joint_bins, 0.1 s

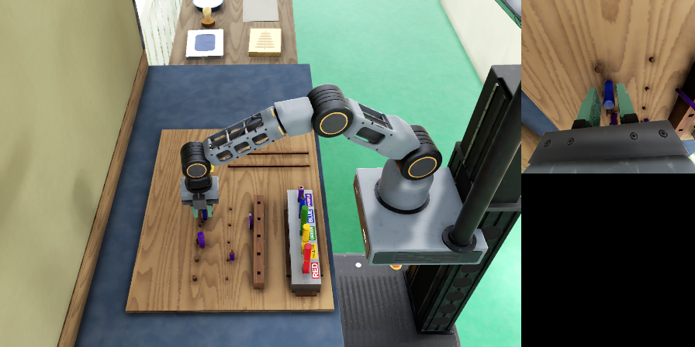R joints -10 47 66 0 66 98, 629 101 58, 0 0 -100, -100 -4 0, 27. Torso joints 500. Base. Camera 466 934 1088, 0 -68 -73, -100 0 -1

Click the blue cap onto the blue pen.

128 129 127 128 128 128 75 128 128 128 128
